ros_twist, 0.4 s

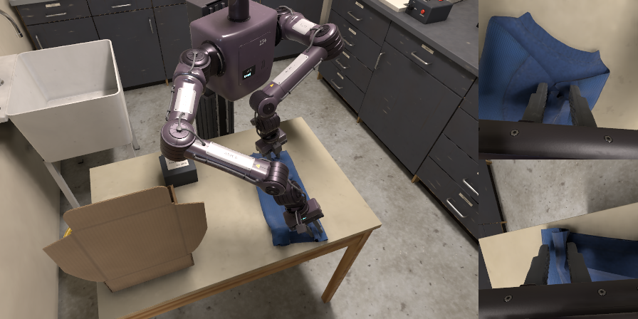R 634 -236 831, 45 29 -85, -48 -72 -50, 22. L 329 -87 836, 4 21 -98, 23 95 21, 28. Base. Camera 829 -788 1759, -47 48 -74, 71 70 0

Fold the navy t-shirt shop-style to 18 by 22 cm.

right_twist: {linear: {x: -0.015, y: -0.024, z: 0.002}, angular: {x: 0.00, y: 0.00, z: 0.00}}
right_gripper: {position: 0.022}
left_twist: {linear: {x: -0.003, y: -0.006, z: 0.012}, angular: {x: 0.00, y: -0.02, z: 0.00}}
left_gripper: {position: 0.031}
cmd_vel: {linear: {x: 0.000, y: 0.000}, angular: {z: 0.000}}
